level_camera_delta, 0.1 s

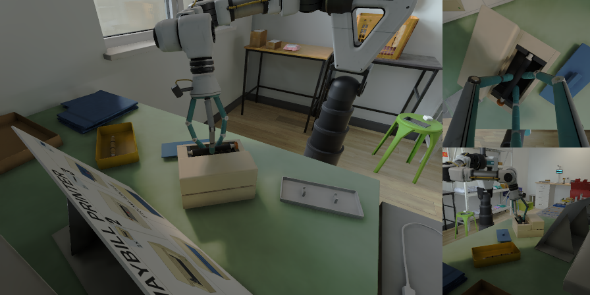R -23 365 508, 10 97 -24, -20 26 95, 23, tips 0 -14 199, 17 10 199, -18 9 199. Camera 455, 1 58 81, 100 -2 0

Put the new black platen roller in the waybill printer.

R499506500500500500485t500515495i494489497m506489497
